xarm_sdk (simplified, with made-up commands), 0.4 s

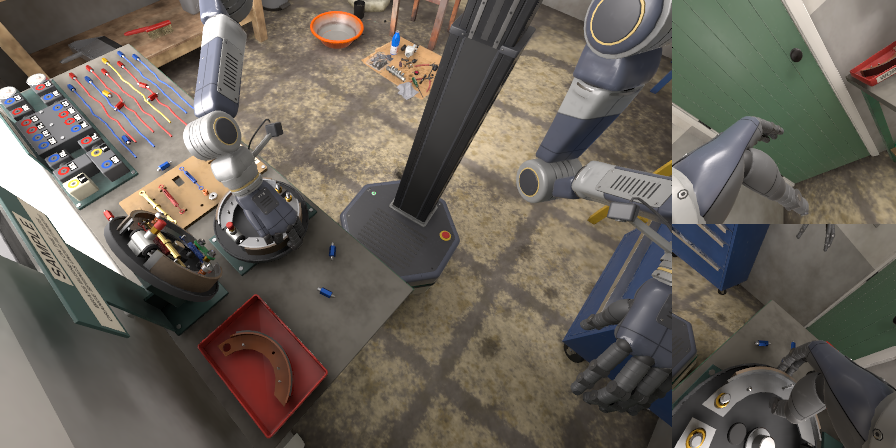R 514 -116 53, 0 0 -100, 10 99 0, 38, tips 15 20 124, 24 73 126, 6 73 126, -10 40 59, -21 39 53. L 443 404 163, 29 0 -96, -96 0 -29, 96, tips 15 12 123, 21 -106 124, 4 -106 125, -13 -107 122, -28 -104 102. Base. Camera 700 138 640, -40 -27 -88, -59 81 2
right.set_servo_cartesian([514.1, -115.6, 53.0, 179.9, 0.1, 174.2])
right.set_gripper_position(334)
right.move_thumb(15.0, 19.9, 124.5)
right.move_index(23.7, 72.7, 125.8)
right.move_middle(6.2, 72.6, 125.7)
right.move_ring(-10.1, 40.3, 59.0)
right.move_little(-21.5, 39.2, 53.5)
left.set_servo_cartesian([442.7, 404.3, 163.4, -162.9, -0.1, -89.9])
left.set_gripper_position(850)
left.move_thumb(15.1, 12.0, 123.1)
left.move_index(21.1, -105.7, 124.2)
left.move_middle(4.0, -106.2, 125.3)
left.move_ring(-12.5, -106.9, 121.6)
left.move_little(-28.1, -104.4, 102.2)
base.move(0.0, 0.0, 0.0)

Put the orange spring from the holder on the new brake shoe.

right.set_servo_cartesian([514.5, -114.7, 54.3, 179.9, 0.1, 174.2])
right.set_gripper_position(327)
right.move_thumb(15.0, 20.2, 124.5)
right.move_middle(6.2, 73.4, 125.7)
right.move_ring(-10.1, 40.4, 62.9)
right.move_little(-21.4, 40.3, 58.1)
left.set_servo_cartesian([442.9, 404.3, 163.4, -162.9, -0.1, -89.9])
